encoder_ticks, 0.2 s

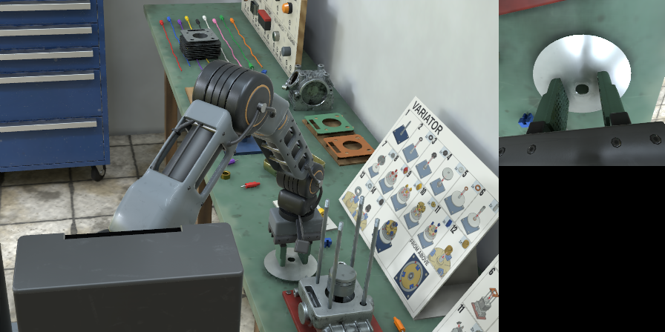R joints 46 45 98 0 38 -49, 389 -346 31, 0 0 -100, -5 100 0, 36. Torso joints 483. Base. Camera -789 23 946, 84 -19 -50, -19 -98 6
2576,2556,3162,2047,2477,1490,36,483,0,0,2048

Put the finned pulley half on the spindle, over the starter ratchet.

2563,2543,3193,2047,2462,1502,36,483,0,0,2048
